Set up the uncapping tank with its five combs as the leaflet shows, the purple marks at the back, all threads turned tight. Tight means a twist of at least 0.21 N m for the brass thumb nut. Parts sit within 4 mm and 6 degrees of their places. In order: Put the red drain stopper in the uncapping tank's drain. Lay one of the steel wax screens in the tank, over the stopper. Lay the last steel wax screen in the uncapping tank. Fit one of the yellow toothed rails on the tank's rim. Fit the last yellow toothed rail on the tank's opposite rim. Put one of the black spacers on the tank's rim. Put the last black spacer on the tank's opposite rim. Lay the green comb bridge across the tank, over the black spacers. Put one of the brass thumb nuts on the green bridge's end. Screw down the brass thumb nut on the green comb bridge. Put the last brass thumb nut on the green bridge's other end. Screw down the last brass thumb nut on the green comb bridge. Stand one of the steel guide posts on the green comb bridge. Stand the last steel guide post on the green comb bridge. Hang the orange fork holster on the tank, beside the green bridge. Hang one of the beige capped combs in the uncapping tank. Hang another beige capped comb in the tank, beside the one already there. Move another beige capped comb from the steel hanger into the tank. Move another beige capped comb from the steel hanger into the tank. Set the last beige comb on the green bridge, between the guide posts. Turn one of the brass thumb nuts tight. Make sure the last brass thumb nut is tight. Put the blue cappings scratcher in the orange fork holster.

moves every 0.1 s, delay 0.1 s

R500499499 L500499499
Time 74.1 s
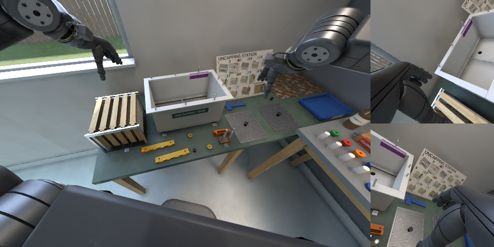C553 R570567342500600500519500598081t513490603i518589604m503590605r489590602l476588586e616521262 L440554348500600500481500402080t513510603i518411604m503410605r489410602l476412586e383530274 E511553

R505501495500498500500
R511504488500495500500
R522508478500490500500
R532512468500486500500
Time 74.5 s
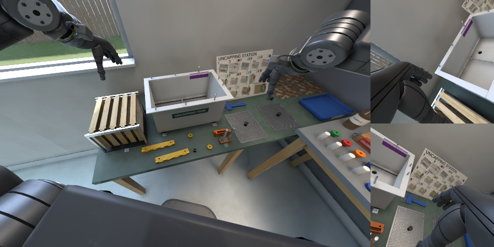C553 R573568339500600500513500599081t513490603i518589604m503590605r489590602l476588586e620523257 L440554348500600500481500402080t513510603i518411604m503410605r489410602l476412586e383530274 E511553

R540515460500482500500
R544518456500480500500
R545518455500479500500
R545518455500479500500
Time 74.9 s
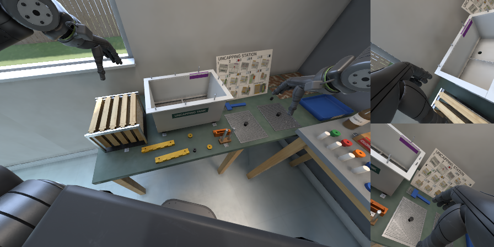C553 R588574325500600500490500599081t513490603i518589604m503590605r489590602l476588586e630537237 L440554348500600500481500402080t513510603i518411604m503410605r489410602l476412586e383530274 E511553

R544517455499479500500 L500500499
R543517457499480500500
R536514464499483500500
R528511472499487500500
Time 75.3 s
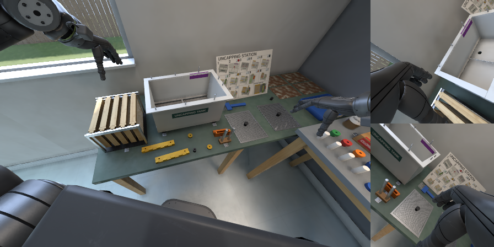C553 R603580310500600500466500594081t513490603i518589604m503590605r489590602l476588586e631550218 L440554348500600500481500402080t513510603i518411604m503410605r489410602l476412586e383530274 E511553

R517506483499492500500
R508503491500496500500
hold
hold
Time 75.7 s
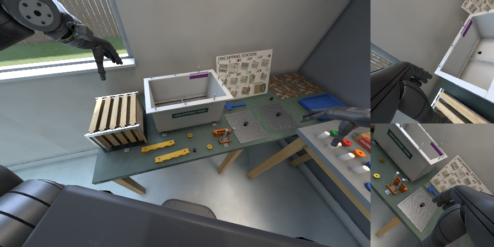C553 R608582306500600500459500591081t513490603i518589604m503590605r489590602l476588586e631553213 L440554348500600500481500402080t513510603i518411604m503410605r489410602l476412586e383530274 E511553

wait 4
R499498499
hold
hold
hold
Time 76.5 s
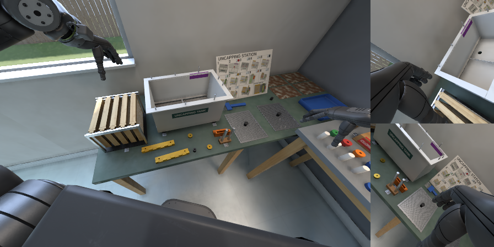C553 R608582306500600500459500591081t513490603i518589604m503590605r489590602l476588586e631553213 L440554348500600500481500402080t513510603i518411604m503410605r489410602l476412586e383530274 E511553

R500499499
R500495499e500497501 L500495499e500495500
R500487499e500489501 L500487499e500487500
R500478499e500480501 L499478499e500479500
R500471498e500474502 L499471498e501474500
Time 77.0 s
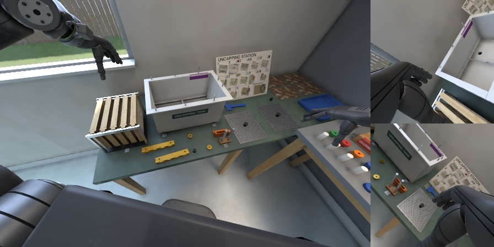C553 R608582306500600500459500591081t513490603i518589604m503590605r489590602l476588586e631553213 L440554348500600500481500402080t513510603i518411604m503410605r489410602l476412586e383529274 E511553

R499470498e500475502 L499470498e501474501
R499472499e500475502 L500471499e501474501
R500475499e500475502 L500474500e501475501
R500477499e500476501 L500477499e500476500
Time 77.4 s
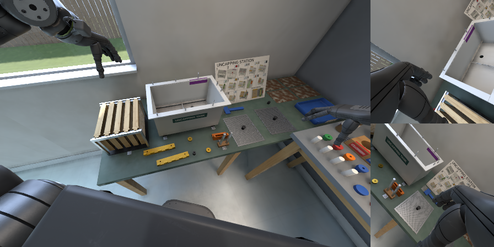C553 R608580306500600500459500591081t513490603i518589604m503590605r489590602l476588586e631553214 L440552348500600500481500402080t513510603i518411604m503410605r489410602l476412586e383529274 E511553

R500477499e500476501 L499477499e500476500
R499475499500500500500e500475501 L499476498e500475500
R499478499e500475501 L499478499e500476500
R499484499e500479500 L500484499e499481500
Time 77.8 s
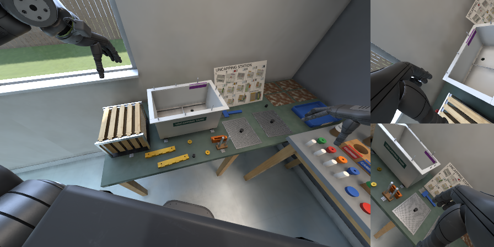C553 R608580306500600500459500591081t513490603i518589604m503590605r489590602l476588586e631553214 L440553348500600500481500402080t513510603i518411604m503410605r489410602l476412586e383529274 E511553

R500493499
hold
hold
hold
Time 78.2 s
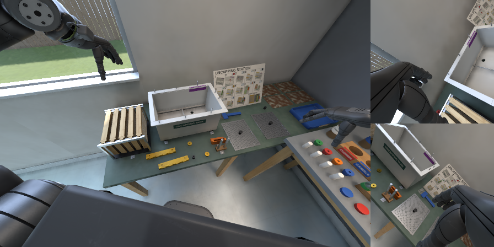C553 R608582306500600500459500591081t513490603i518589604m503590605r489590602l476588586e631553213 L440554348500600500481500402080t513510603i518411604m503410605r489410602l476412586e383530274 E511553

hold
B502500501
B507500505
B515501512
B525502519
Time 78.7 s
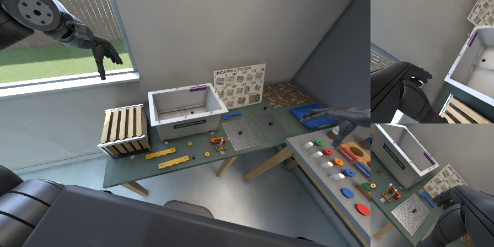C553 R608582306500600500459500591081t513490603i518589604m503590605r489590602l476588586e631554217 L441554348500600500481500402080t513510603i518411604m503410605r489410602l476412586e383529276 E511553

B534503525
L499502504 B541504530
B546504535
B551505539
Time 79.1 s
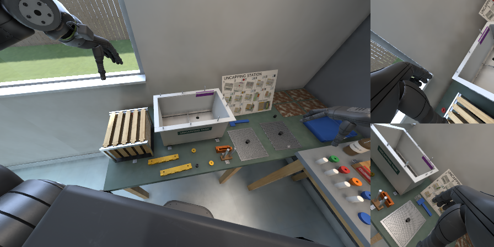C553 R608582306500600500459500591081t513490603i518589604m503590605r489590602l476588586e631553218 L440554348500600500481500402080t513510603i518411604m503410605r489410602l476412586e382530276 E511553

B556505542
B559506544
B560506545
B559506545
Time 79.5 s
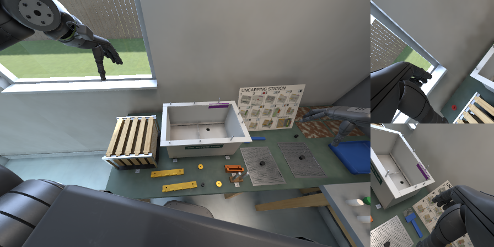C553 R608582306500600500459500591081t513490603i518589604m503590605r489590602l476588586e631553219 L440554348500600500481500402080t513510603i518411604m503410605r489410602l476412586e382530276 E511553

B558506544
B555506542
B551505538
B546504534
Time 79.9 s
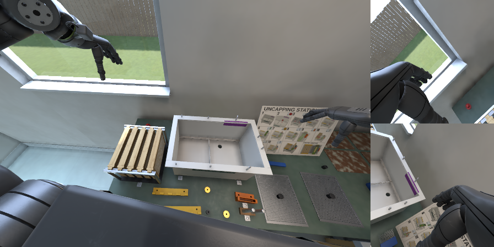C553 R608582305500600500459500591081t513490603i518589604m503590605r489590602l476588586e631554217 L440554348500600500481500402080t513510603i518411604m503410605r489410602l476412586e382530274 E511553

B540503530
B533503525
B524502518
B515501512
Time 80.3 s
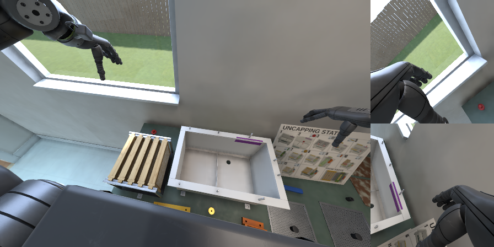C553 R608582305500600500459500591081t513490603i518589604m503590605r489590602l476588586e630554214 L440554347500600500481500402080t513510603i518411604m503410605r489410602l476412586e382530273 E511553

B507500505
hold
hold
hold
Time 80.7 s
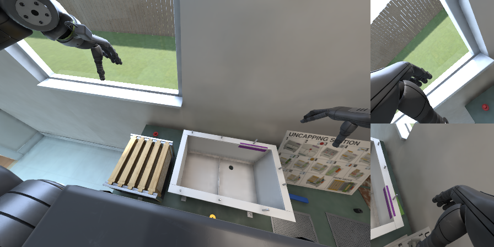C553 R608582305500600500459500591081t513490603i518589604m503590605r489590602l476588586e631554213 L440554347500600500481500402080t513510603i518411604m503410605r489410602l476412586e383530274 E511553

hold
hold
hold
hold
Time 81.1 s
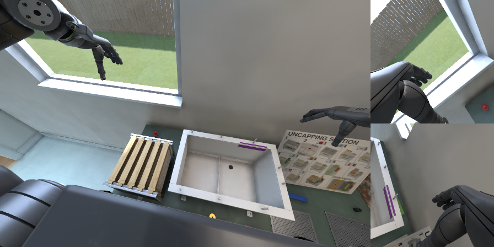C553 R608582306500600500459500591081t513490603i518589604m503590605r489590602l476588586e631553213 L440554348500600500481500402080t513510603i518411604m503410605r489410602l476412586e383530274 E511553

hold
E493501
E471504
E440509
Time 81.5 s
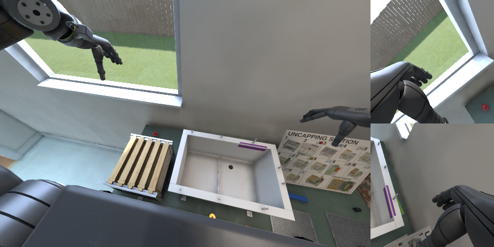C553 R607582307500600500458500591081t513490603i518589604m503590605r489590602l476588586e631553215 L439554347500600500483500401080t513510603i518411604m503410605r489410602l476412586e382530273 E510553

E412514
E399516
E408514
E437509
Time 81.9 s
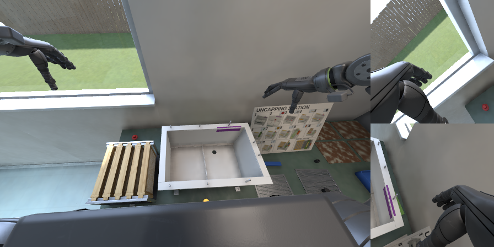C556 R574581339500600500429500570081t513490603i518589604m503590605r489590602l476588586e629552261 L403553319500600500518500402080t513510603i518411604m503410605r489410602l476412586e376529229 E490556

hold
hold
hold
hold
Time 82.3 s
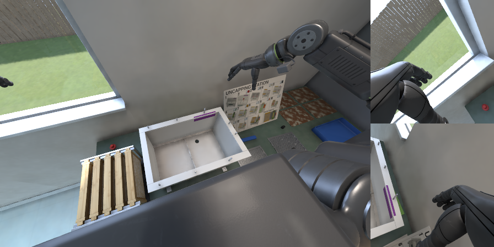C557 R556581350500600500419500558081t513490603i518589604m503590605r489590602l476588586e622552282 L390553302500600500534500406080t513510603i518411604m503410605r489410602l476412586e378528209 E481557

hold
hold
L501503502499505500500
L502507505498511501500e498504507
L503511508497516502500
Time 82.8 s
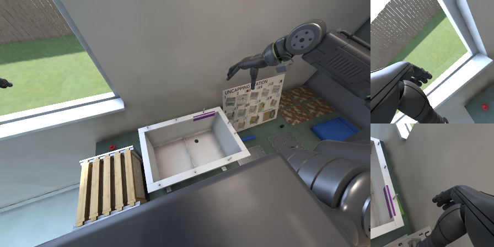C557 R556580350500600500418500558081t513490603i518589604m503590605r489590602l476588586e622552282 L390554303500600499528499404080t513510603i518411604m503410605r489410602l476412586e378528210 E481557

L503512510496519502500
L504513511496521502500
L504513511496522502500
L504514510496522502500
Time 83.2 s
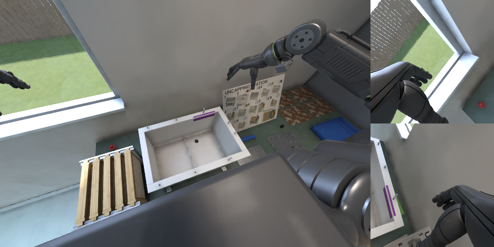C558 R556581350500600500418500558081t513490603i518589604m503590605r489590602l476588586e622552282 L391559306496600494504494400080t513510603i518411604m503410605r489410602l476412586e377528214 E481557

L504514510495522502500
L504514511496521502500
L504514511496521502500
L504514511496521502500e503493520
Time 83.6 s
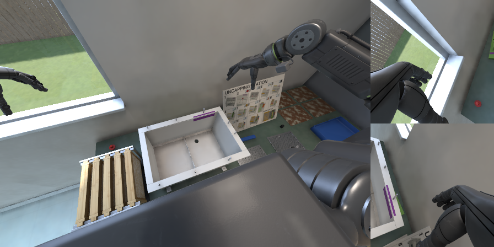C558 R556581350500600500418500558081t513490603i518589604m503590605r489590602l476588586e622552282 L393564311491599490477488403080t513510603i518411604m503410605r489410602l476412586e378527220 E481557

L504514510495522502500
L504514510496522502500
L505514511496522502500
L505514511496522502500
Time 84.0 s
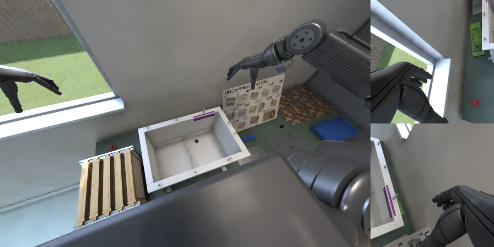C558 R556580350500600500418500558081t513490603i518589604m503590605r489590602l476588586e622552282 L394569315486598487452482414080t513510603i518411604m503410605r489410602l476412586e379525228 E481557

L505514510495522502500
L504514510496522502500
L504514510496521502500
L504514510496521502500e507501527
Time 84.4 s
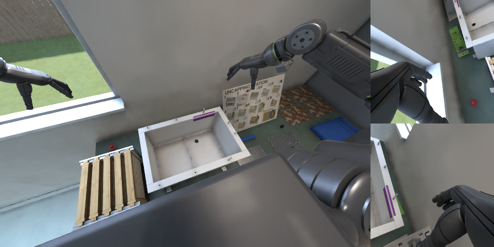C558 R556581350500600500418500558081t513490603i518589604m503590605r489590602l476588586e622552282 L395574319479597486431476432080t513510603i518411604m503410605r489410602l476412586e380526237 E481557

L504514510495521502500e510497528
L504514510495522502500e511498529
L504515510496521502500e510502528
L503517507497515501500e507506521
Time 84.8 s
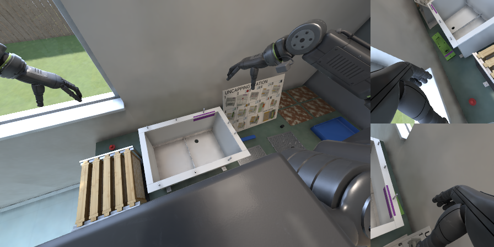C558 R556581350500600500418500558081t513490603i518589604m503590605r489590602l476588586e622552282 L396580323473595486416470454080t513510603i518411604m503410605r489410602l476412586e383526247 E481557

L502518503499509501500e503507513
L501513500
hold
L500502498500500500500
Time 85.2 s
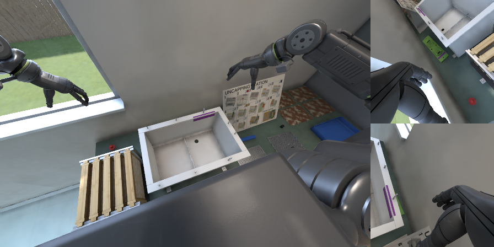C558 R556581350500600500418500558081t513490603i518589604m503590605r489590602l476588586e622552282 L397585324472595487413469461080t513510603i518411604m503410605r489410602l476412586e384528250 E481557

hold
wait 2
L500499499
L500498498
hold
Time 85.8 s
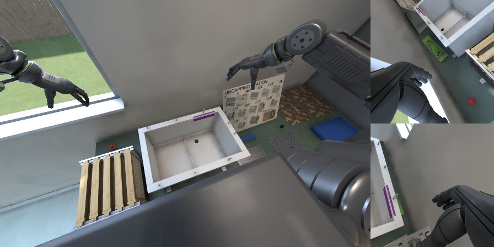C558 R556581350500600500418500558081t513490603i518589604m503590605r489590602l476588586e622552282 L397585324472595487413469461080t513510603i518411604m503410605r489410602l476412586e384528250 E481557

hold
hold
R500507499
R500514499
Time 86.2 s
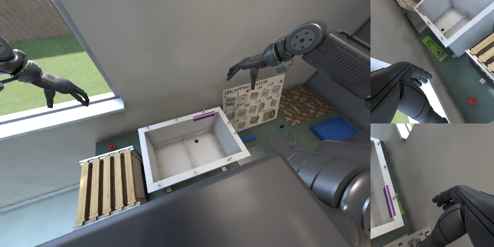C558 R556581350500600500418500558081t513490603i518589604m503590605r489590602l476588586e622552282 L397585324472595487413469461080t513510603i518411604m503410605r489410602l476412586e384528250 E481557

R500518499
R500518499
R499512499
hold
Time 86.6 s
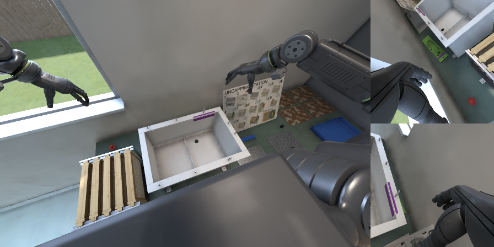C558 R556588350500600500418500558081t513490603i518589604m503590605r489590602l476588586e622553281 L397585324472595487413469461080t513510603i518411604m503410605r489410602l476412586e384528250 E481557

hold
hold
hold
R500504499e500505501 L500504498e501505501
R500512499e500513501 L500512498e501513501
